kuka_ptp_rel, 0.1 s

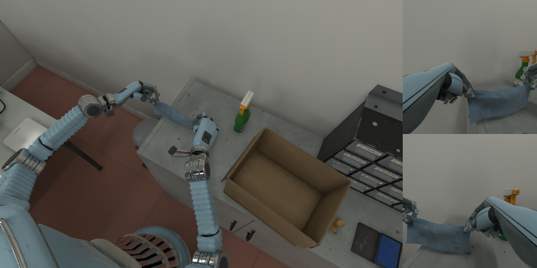R joints 31 20 -25 103 13 -50 60, 621 15 121, 19 62 -76, 97 -3 22, 0, tips 19 79 126, 19 94 128, 7 69 79, -10 66 56, -22 63 50. L joints 24 50 -13 93 72 -33 21, 629 215 120, 15 -63 -76, -97 4 -22, 0, tips 16 -81 126, 19 -95 127, 6 -76 71, -10 -66 56, -22 -63 50. Torso joints 452. Camera 251 -236 927, 37 23 -90, 49 -87 -2

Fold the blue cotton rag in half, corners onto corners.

R: PTP_REL {A1 -0.03, A2 -0.06, A3 -0.04, A4 -0.20, A5 -0.05, A6 0.21, A7 -0.03}
L: PTP_REL {A1 0.10, A2 -0.12, A3 -0.08, A4 -0.04, A5 -0.21, A6 0.00, A7 0.13}
